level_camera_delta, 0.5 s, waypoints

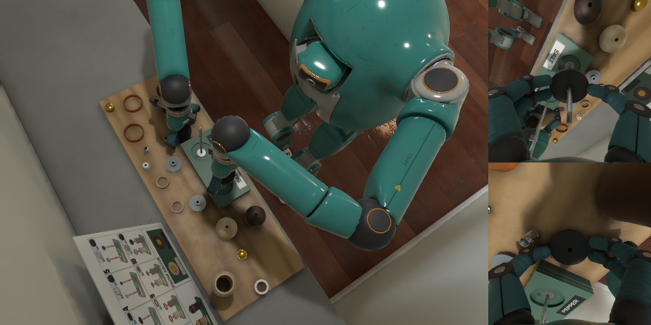R -89 995 451, 0 100 0, 39 0 92, 52, tips 0 -35 132, 12 34 133, -12 34 133. L 30 874 287, -1 100 0, -46 0 -89, 48, tips 0 33 131, 12 -31 132, -12 -33 132. Base. Camera 1010, 8 94 34, 100 -9 0

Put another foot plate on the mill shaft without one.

R500500500499499500500t500500499i500500500m500500500 L500524500500500500485t500495499i500503499m500505499 B500500500
